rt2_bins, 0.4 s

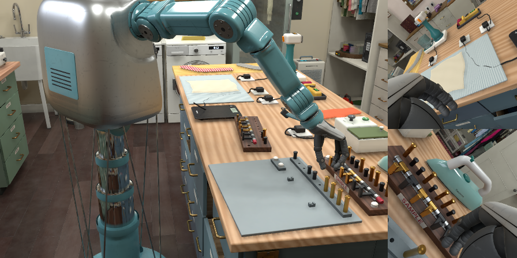R 207 -754 115, -13 -16 -98, 77 -64 1, 19, tips 15 30 125, 24 64 126, 6 64 125. L 481 320 223, 0 0 -100, -97 26 0, 60, tips 15 -9 125, 21 -84 126, 4 -85 125. Base. Camera -800 -1141 632, 69 62 -37, 67 -74 0

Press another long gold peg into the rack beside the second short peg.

0 97 81 119 129 130 125 203 128 128 128 128 128 128 128 128 128 128 128 128 128 128 128 96 128 128 128 128 128 128 128 128 128 128 128 128
